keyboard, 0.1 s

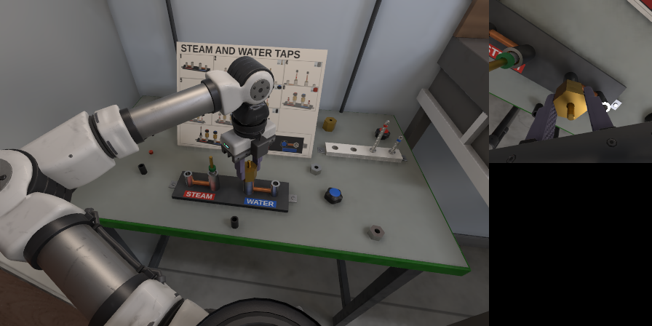R 11 420 386, 0 100 0, 79 0 62, 36. Base. Head 8 46. Camera 515, 0 72 70, 100 0 0

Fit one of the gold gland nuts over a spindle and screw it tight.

> f1 x10
